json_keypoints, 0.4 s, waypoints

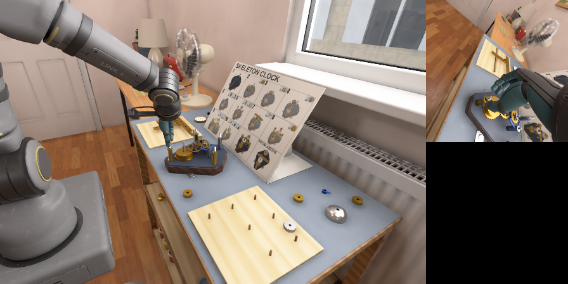R 381 131 103, -1 0 -100, 38 92 0, 25, tips 12 20 105, 20 58 105, 5 58 105. Base. Camera 220 -437 428, 42 76 -50, 88 -48 1
{"arm": {"points": [382.6, 130.9, 223.2, 372.7, 110.2, 103.3, 389.8, 151.7, 103.1], "thumb": [12.4, 20.3, 104.9], "index": [19.6, 57.9, 105.4], "middle": [5.0, 57.7, 105.4]}, "base": [0.0, 0.0, 0.000]}

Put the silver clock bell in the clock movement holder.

{"arm": {"points": [386.0, 129.0, 269.1, 376.9, 108.8, 149.1, 394.4, 150.3, 149.2], "thumb": [12.5, 20.1, 104.9]}}
